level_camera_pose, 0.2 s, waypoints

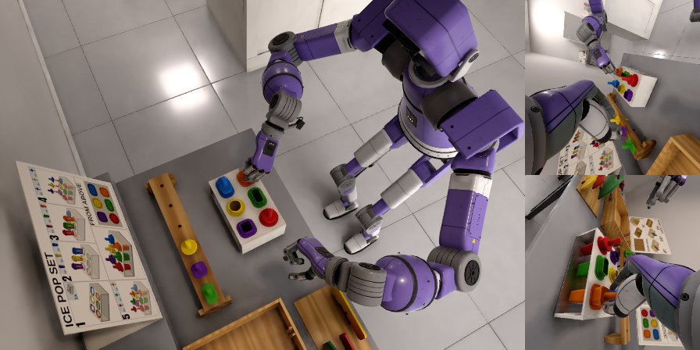R -4 1109 557, -56 83 -4, 1 -5 -100, 15, tips 16 26 124, 15 68 126, 6 44 69, -10 40 65. L 98 994 255, -60 79 -15, 24 0 -97, 16, tips 15 -25 124, 16 -69 125, 7 -43 74, -10 -40 66. Base. Camera 1234, 3 90 44, 100 -3 0
R499777389444583496501495400015t500500500i500500500m500500500r500500500 L525749314440579485524500403016t500500500i500500500m500500500r500500500 B500500500

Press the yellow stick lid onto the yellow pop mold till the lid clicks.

R498772390444583495502495400015t500501500m500500502 L516751317441578480533500405016i500499500m500500499
